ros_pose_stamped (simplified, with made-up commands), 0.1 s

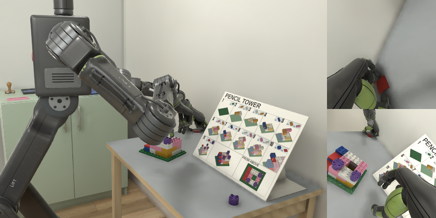R 418 -17 140, 0 0 -100, 79 61 0, 46, tips 15 16 124, 24 77 125, 7 77 125, -10 41 66, -21 39 60. L 639 368 -3, 6 19 -98, -97 24 -1, 26, tips 16 -18 106, 16 -75 108, 6 -44 74, -10 -40 67, -21 -39 60. Base. Camera 68 -1175 549, 24 94 -26, 97 -24 3
right_pose: {position: {x: 0.4181, y: -0.0175, z: 0.1396}, orientation: {x: -0.443, y: -0.897, z: 0.000, w: 0.001}}
right_gripper: {position: 0.0456}
right_thumb: {thumb_x: 0.0151, thumb_y: 0.0163, thumb_z: 0.1239}
right_index: {index_x: 0.0242, index_y: 0.0769, index_z: 0.1254}
right_middle: {middle_x: 0.0066, middle_y: 0.0770, middle_z: 0.1254}
right_ring: {ring_x: -0.0099, ring_y: 0.0405, ring_z: 0.0657}
right_little: {little_x: -0.0214, little_y: 0.0390, little_z: 0.0595}
left_pose: {position: {x: 0.6388, y: 0.3676, z: -0.0026}, orientation: {x: -0.613, y: 0.784, z: 0.059, w: 0.082}}
left_gripper: {position: 0.0261}
left_thumb: {thumb_x: 0.0161, thumb_y: -0.0184, thumb_z: 0.1065}
left_index: {index_x: 0.0164, index_y: -0.0753, index_z: 0.1075}
left_middle: {middle_x: 0.0065, middle_y: -0.0437, middle_z: 0.0743}
left_ring: {ring_x: -0.0098, ring_y: -0.0402, ring_z: 0.0666}
left_little: {little_x: -0.0215, little_y: -0.0394, little_z: 0.0595}
base: {forward: 0.0000, left: 0.0000, turn_left: 0.000}

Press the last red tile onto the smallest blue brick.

right_pose: {position: {x: 0.4182, y: -0.0174, z: 0.1397}, orientation: {x: -0.443, y: -0.897, z: -0.001, w: 0.001}}
right_gripper: {position: 0.0454}
right_thumb: {thumb_x: 0.0151, thumb_y: 0.0165, thumb_z: 0.1239}
right_index: {index_x: 0.0242, index_y: 0.0768, index_z: 0.1254}
right_middle: {middle_x: 0.0067, middle_y: 0.0769, middle_z: 0.1254}
right_ring: {ring_x: -0.0100, ring_y: 0.0406, ring_z: 0.0654}
right_little: {little_x: -0.0211, little_y: 0.0390, little_z: 0.0595}
left_pose: {position: {x: 0.6392, y: 0.3682, z: -0.0004}, orientation: {x: -0.613, y: 0.783, z: 0.059, w: 0.081}}
left_gripper: {position: 0.0190}
left_thumb: {thumb_x: 0.0171, thumb_y: -0.0234, thumb_z: 0.1065}
left_index: {index_x: 0.0165, index_y: -0.0709, index_z: 0.1081}
left_ring: {ring_x: -0.0099, ring_y: -0.0400, ring_z: 0.0669}
left_little: {little_x: -0.0208, little_y: -0.0394, little_z: 0.0589}
